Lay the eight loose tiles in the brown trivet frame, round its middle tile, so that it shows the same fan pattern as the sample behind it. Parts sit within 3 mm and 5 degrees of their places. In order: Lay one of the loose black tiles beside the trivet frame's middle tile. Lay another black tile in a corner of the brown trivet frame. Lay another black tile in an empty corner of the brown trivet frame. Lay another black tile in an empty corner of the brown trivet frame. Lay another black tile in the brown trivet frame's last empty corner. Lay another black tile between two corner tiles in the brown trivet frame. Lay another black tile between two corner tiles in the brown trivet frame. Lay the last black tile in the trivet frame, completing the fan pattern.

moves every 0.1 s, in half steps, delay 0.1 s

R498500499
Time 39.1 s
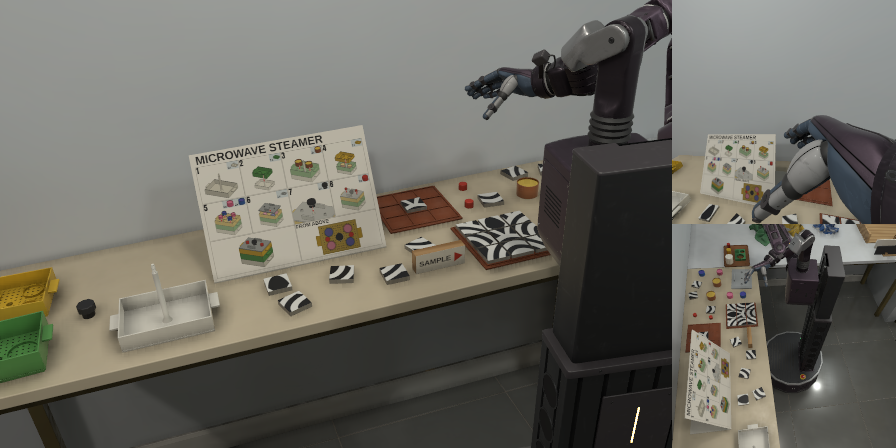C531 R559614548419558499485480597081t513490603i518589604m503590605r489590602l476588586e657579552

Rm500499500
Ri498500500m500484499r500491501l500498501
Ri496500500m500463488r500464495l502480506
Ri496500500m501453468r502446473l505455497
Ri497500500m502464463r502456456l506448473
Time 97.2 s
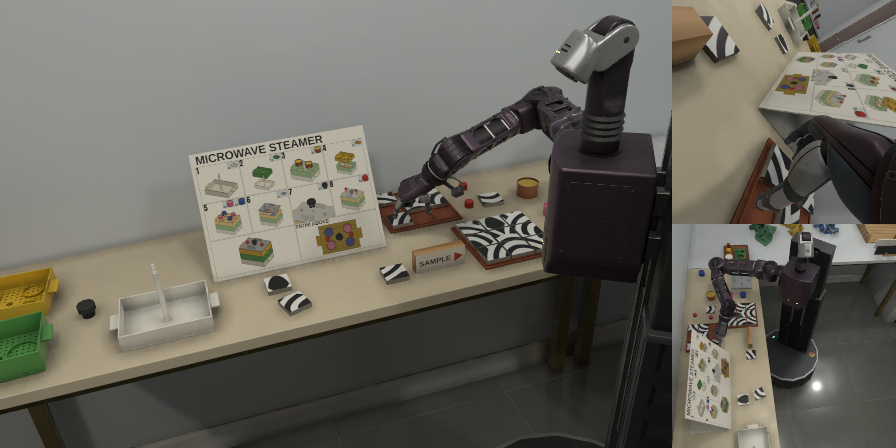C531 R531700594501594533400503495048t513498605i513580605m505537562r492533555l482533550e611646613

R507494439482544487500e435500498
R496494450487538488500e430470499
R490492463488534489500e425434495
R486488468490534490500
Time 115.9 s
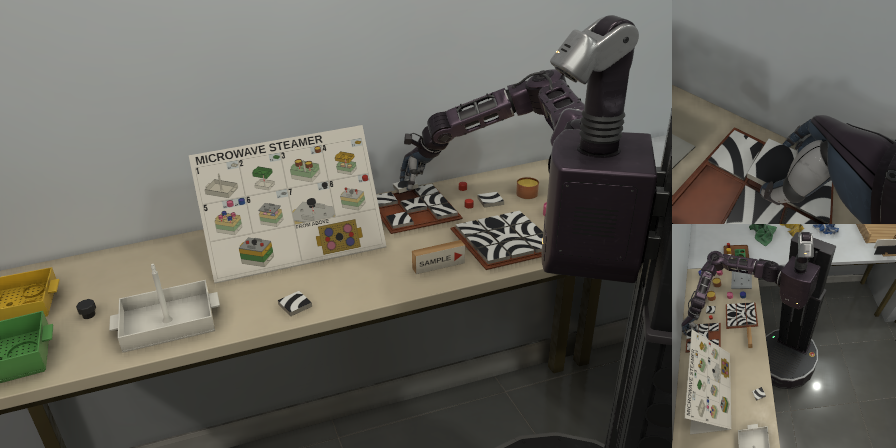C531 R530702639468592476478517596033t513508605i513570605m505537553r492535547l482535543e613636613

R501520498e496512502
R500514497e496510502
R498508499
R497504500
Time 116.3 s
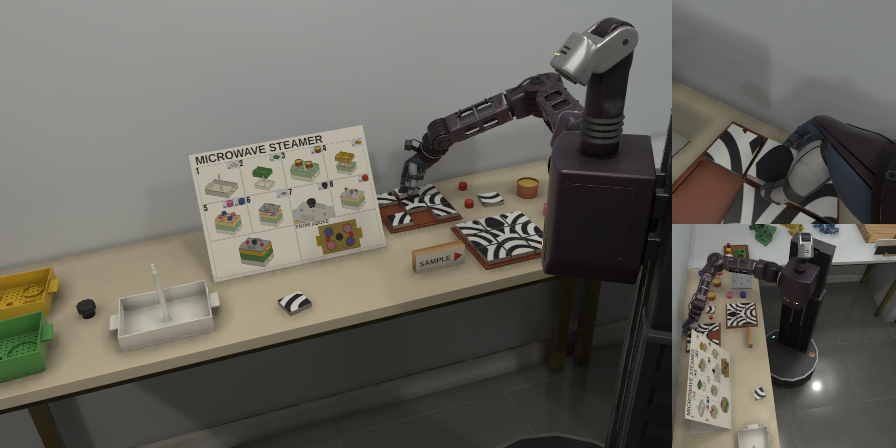C531 R530707639469592476478518596033t513508605i513570605m505537553r492535547l482535543e612638613

R494502501
R497502500497500510500
R504504501494500518500t500510500i501491500r500501500
R507504500496500517500t500504500i500497500r500501500
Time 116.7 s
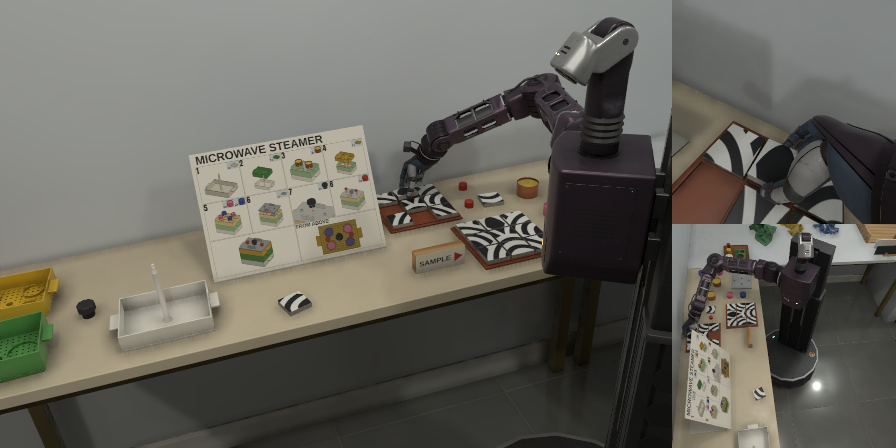C531 R530708639467591475477518596034t513508605i512570605m505537553r492535547l482535543e611638613

R504502498t500499500i500501500r500499500
Rt501497500i500503500r500499500
Rt501495500i500505500
Rt500490500i500510500m500499504r500499503l500499501
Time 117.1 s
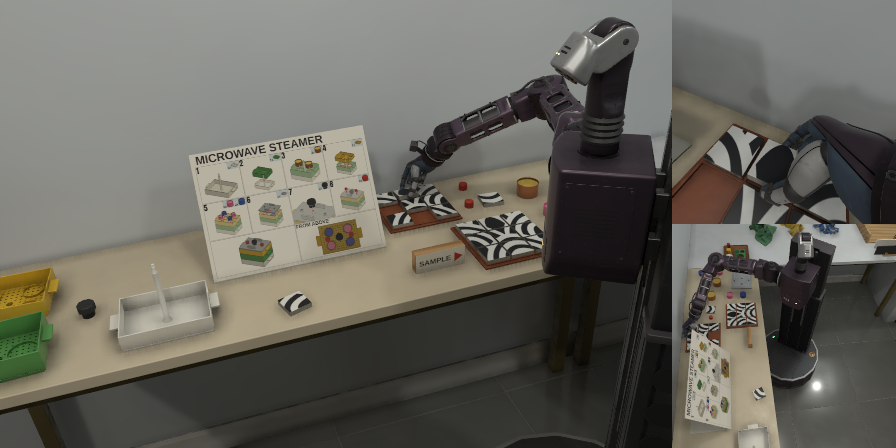C531 R530708639460588473476518595036t513506605i512572605m505537553r492535547l482535543e614639613

Rt499493500i500510500m500500505l500498504
Ri500506500m500500506r500499506l500499503
R500498497i500500499m500500505
R501492496i500498500m500500504l500500501
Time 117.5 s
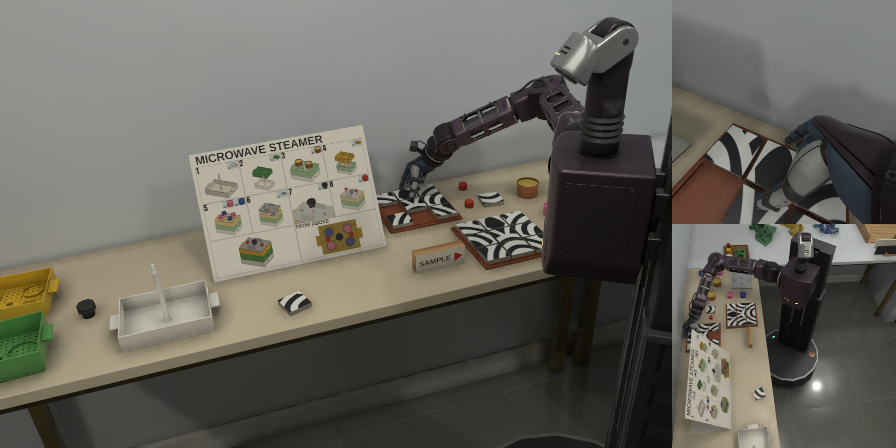C531 R530708639460588473476518595050t513497605i512583605m505537558r492534551l482533546e614639613

R501488496m500500503r500500502l500500501
R501490496r500500502
Rl500500501
Rl501500501
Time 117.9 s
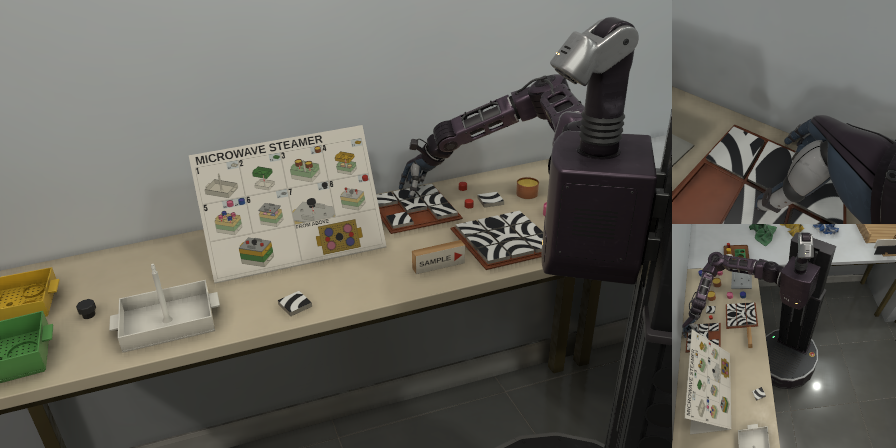C531 R530707639460588473476518595049t513497605i512581605m505537562r492534554l481534547e615639613

Rl501499503
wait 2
R504480498
R513460495502502501500
R546454486508504503500
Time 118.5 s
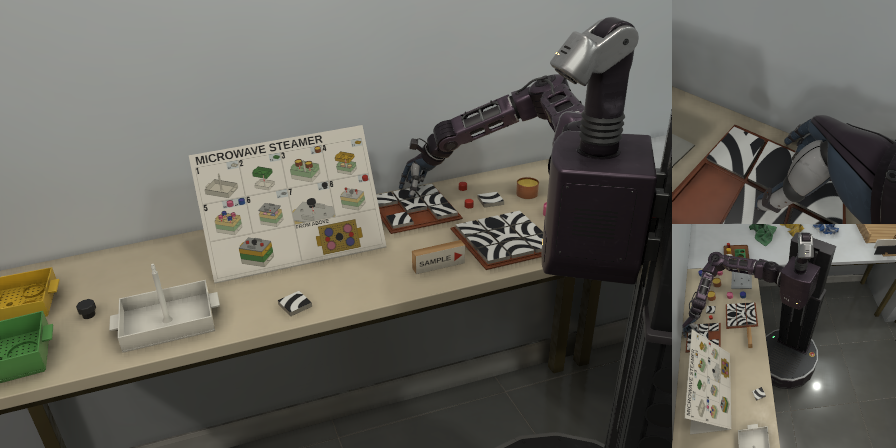C531 R531706639460588473476518595049t513497605i512581605m505537562r492534555l482533550e616639613

R582460478516508502500
R613466475527512497500
R625470476534516490500
R633474482540518482500
